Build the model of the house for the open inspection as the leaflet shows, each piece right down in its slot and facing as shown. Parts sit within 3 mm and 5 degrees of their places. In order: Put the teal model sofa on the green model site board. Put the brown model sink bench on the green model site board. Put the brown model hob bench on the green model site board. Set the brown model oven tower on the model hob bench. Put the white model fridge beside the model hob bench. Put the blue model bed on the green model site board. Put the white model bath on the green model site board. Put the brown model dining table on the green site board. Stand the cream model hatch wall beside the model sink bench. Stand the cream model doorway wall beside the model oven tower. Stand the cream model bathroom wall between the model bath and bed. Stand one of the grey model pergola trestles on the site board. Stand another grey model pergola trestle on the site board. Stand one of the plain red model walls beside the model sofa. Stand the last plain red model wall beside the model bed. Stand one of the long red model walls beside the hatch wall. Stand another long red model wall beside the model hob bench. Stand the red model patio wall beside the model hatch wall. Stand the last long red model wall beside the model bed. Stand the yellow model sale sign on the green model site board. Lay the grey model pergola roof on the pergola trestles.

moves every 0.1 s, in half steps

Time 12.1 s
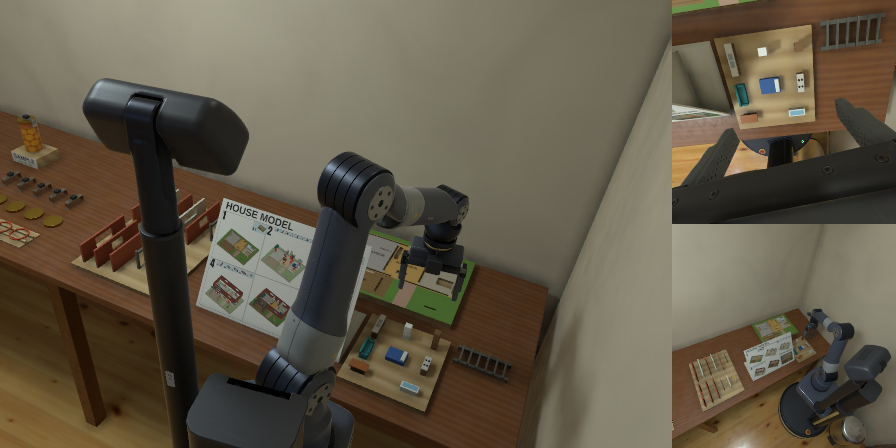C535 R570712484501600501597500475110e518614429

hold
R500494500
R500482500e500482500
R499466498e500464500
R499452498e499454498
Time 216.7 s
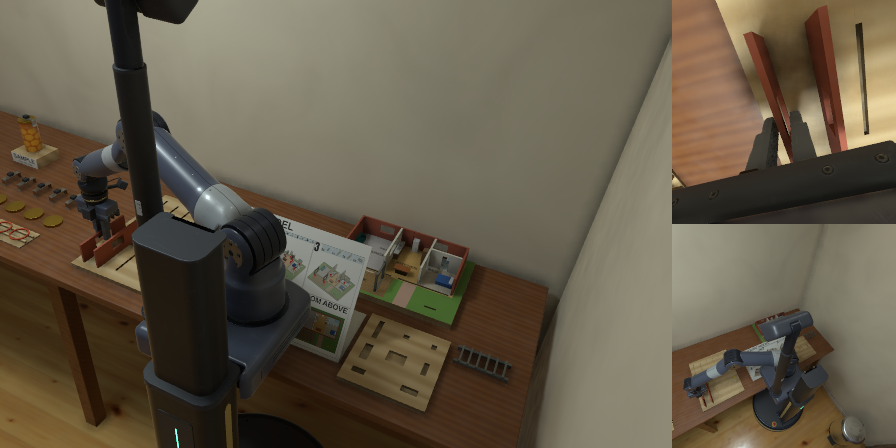C535 R351760578500600500591500459016e405652535

hold
hold
hold
hold
hold
R502490499
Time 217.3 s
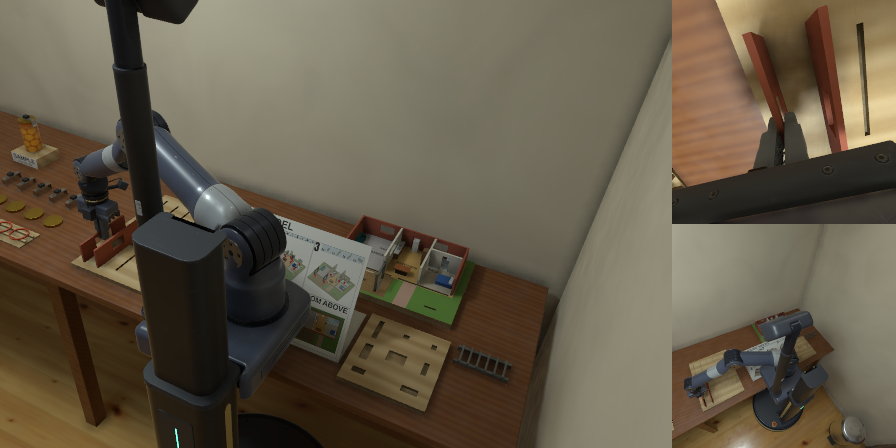C535 R351761578499600501591501459005e405652535

R502478499
R502454499
R501428497
R506406499500502500500
R515398499499504498500
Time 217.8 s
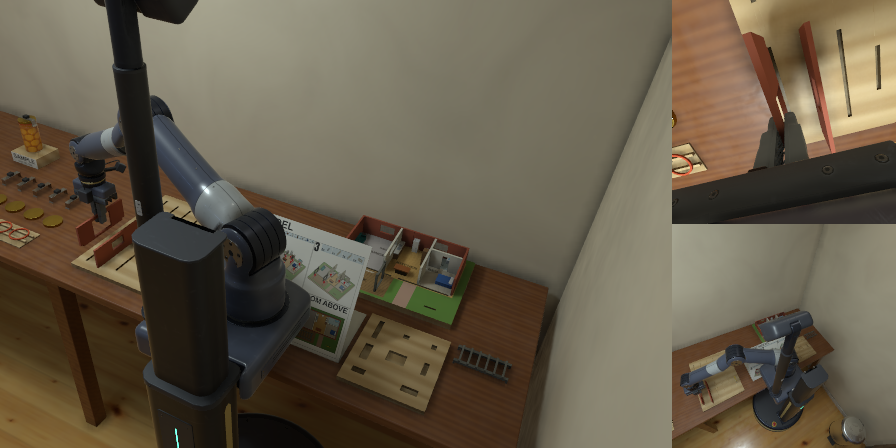C535 R352743578499600501591501458005e408642532

R538410506499508498500
R571434515500516500500
R597462518500522500500
R609482519500526500500
R609494519499526498500
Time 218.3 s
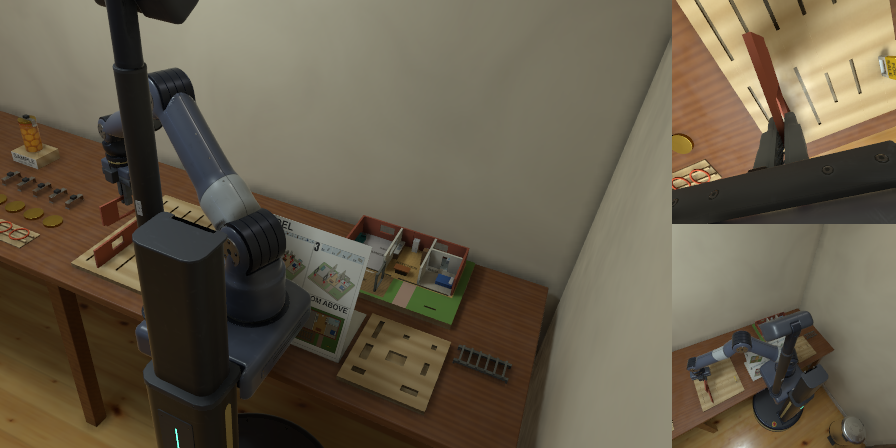C535 R374731582499600501582501442005e421625531

R611498518499526498500
R611500514500526500500
R610500512500526500500
R610498512499526498500
R612498511499526498500
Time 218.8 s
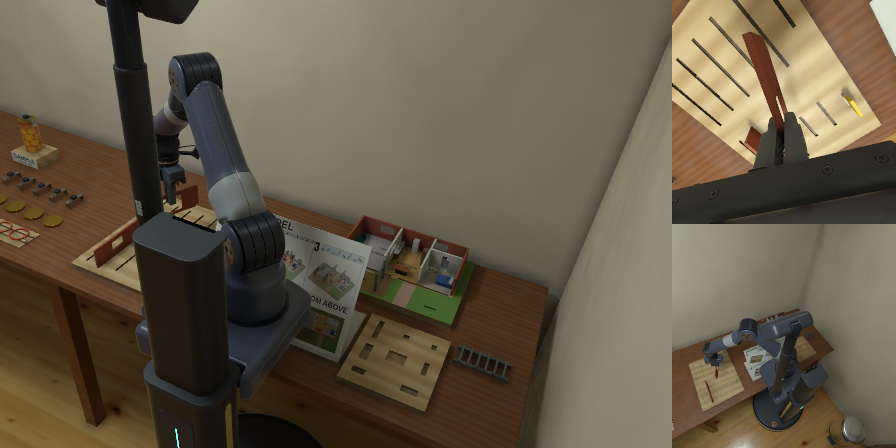C535 R404731586499600500565500424005e436616533

R610498508502526499500
R611500505502526499500
R613500504500526500500
R612498502499526498500
R610498499499526498500
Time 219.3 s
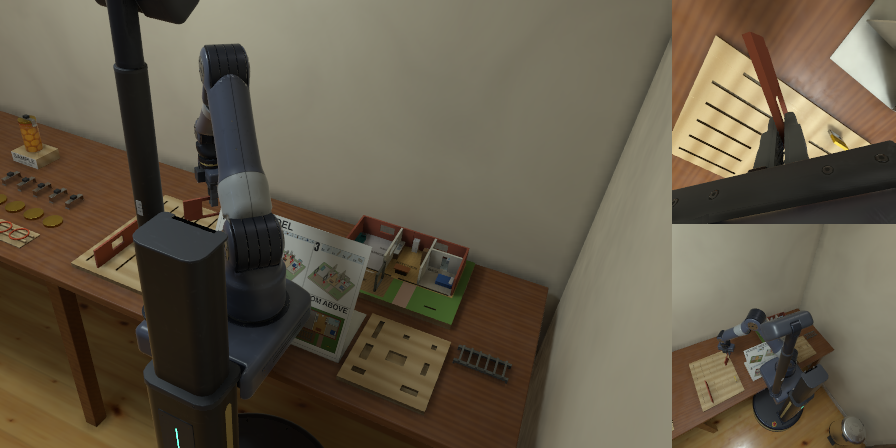C535 R434731587500600500544500410005e452610534

R611500496500526500500
R610498494500524500500
R611498492501526497500
R610498490501526497500
R610498490500526500500
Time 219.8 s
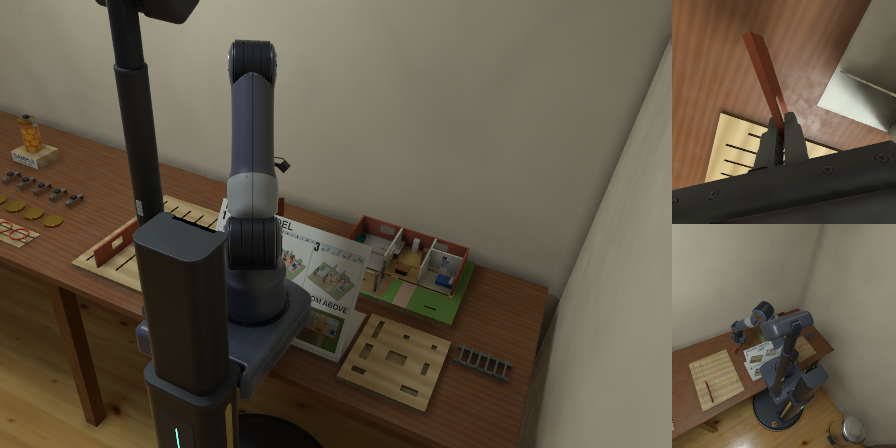C535 R463731586500600501522501402005e467606533

R611498487500526500500
R612498485499526498500
R610498481499526498500
R610498481499526498500
R610498479501526497500
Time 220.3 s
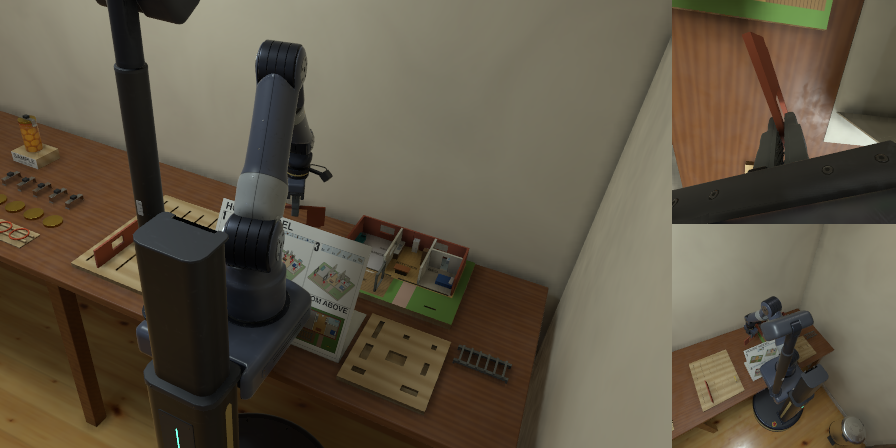C535 R493731581500600500497500400005e482605531

R610498479502526499500
R609498477500526500500
R609500477499526498500
R609498477499526498500
R608498475500526500500
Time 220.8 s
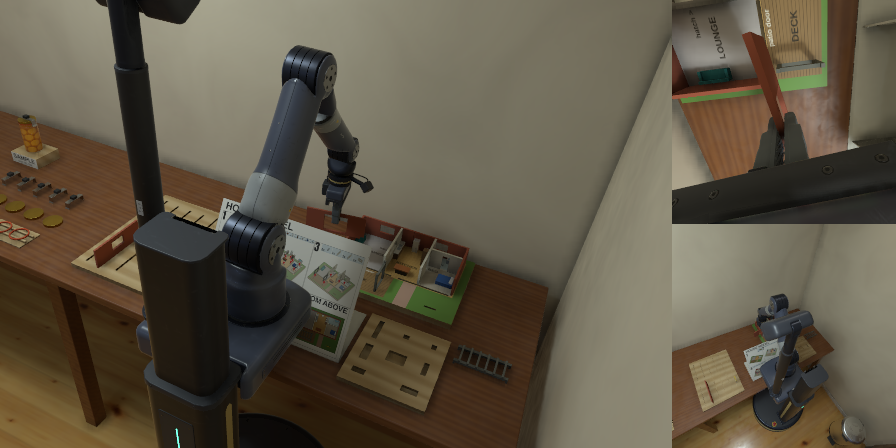C535 R523731575500600501472501404005e496606528

R609502477500524500500
R604512477499522498500
R590534480501518497500
R559566485
R531584492
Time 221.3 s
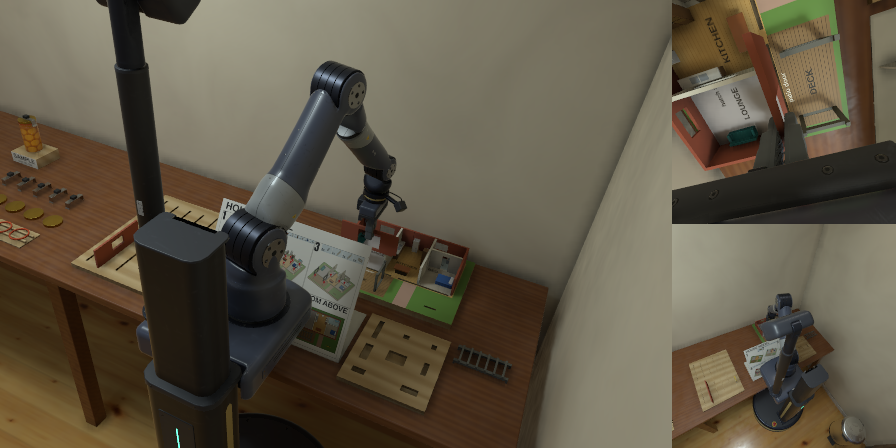C535 R546741570500600501458501409005e512614529

R513582498
R502564499
R497540499
R497522499
R497508499500500500500
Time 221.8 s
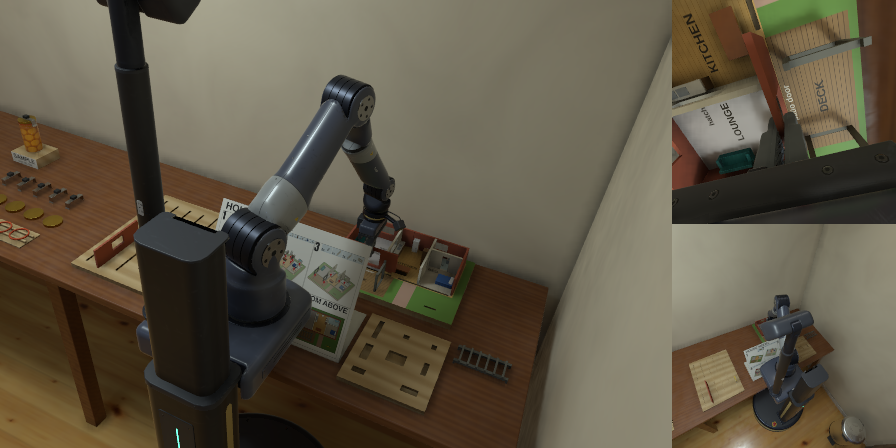C535 R546754570501600501459501409005e518623535

hold
hold
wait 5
R498504501
R499512503
R501514502
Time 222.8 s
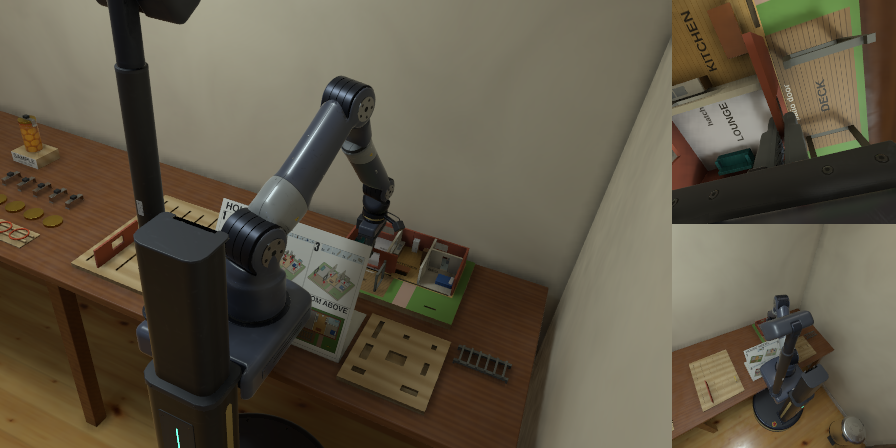C535 R546756570501600501459501409005e518624536

R499510498
R499508498
R499510498
R499510498
R499512498
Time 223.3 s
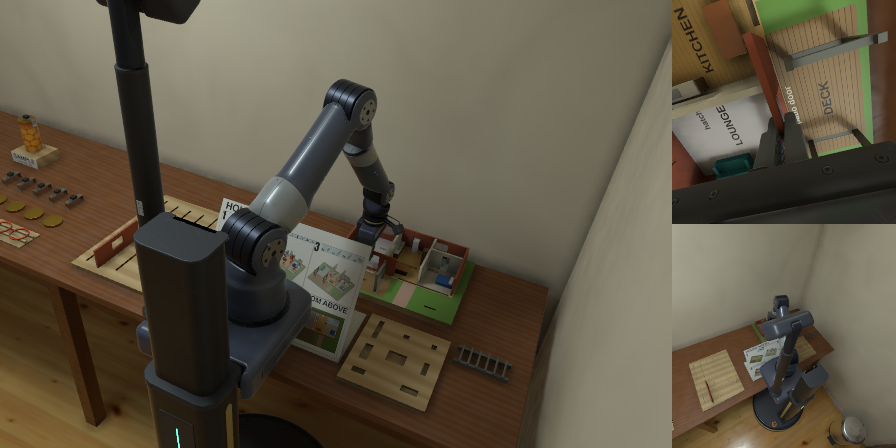C535 R546758570500600501459501409005e519626537

R499510498
hold
hold
R499494498
R498482496499500498500
R498476496499500494500
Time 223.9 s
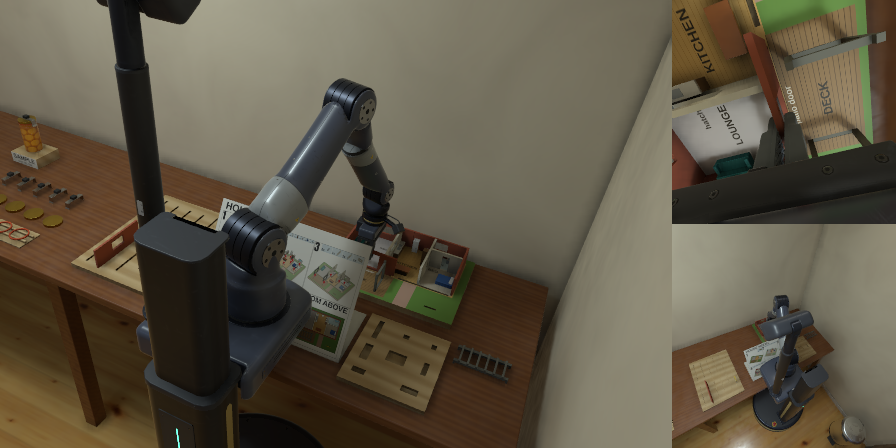C535 R546757570501600501459501409005e518625536

R500480496498500492500
R500488496499500494500
hold
hold
hold
